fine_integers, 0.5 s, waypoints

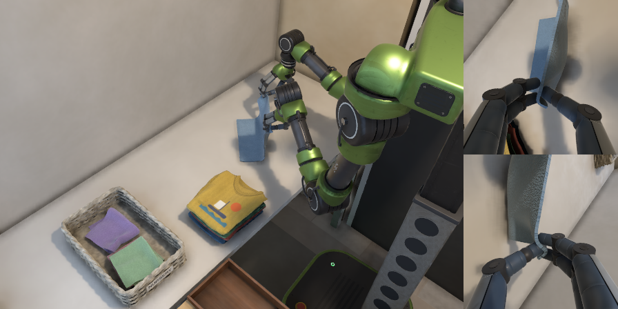R 635 -184 970, 30 61 -73, 38 63 68, 0, tips 0 -4 141, 12 4 143, -12 4 144. L 501 -38 971, 57 2 -82, -61 -65 -44, 0, tips 0 8 142, 12 -9 145, -12 -7 144. Base. Camera -140 978 2050, 44 -54 -72, -77 -64 1
63532,-18436,96967,7243,26992,10797,0,0,-408,14089,1152,361,14339,-1151,383,14370,50119,-3827,97146,-25198,11420,-7750,0,0,784,14247,1152,-916,14542,-1152,-750,14422,0,0,0

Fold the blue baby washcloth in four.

60218,-21517,92334,8259,27398,10730,0,0,1584,12825,1151,-1225,13468,-1152,-1342,13403,46771,-6858,92448,-24570,11520,-7326,0,0,-1621,12726,1152,1232,13416,-1151,1119,13438,1,-7,-5
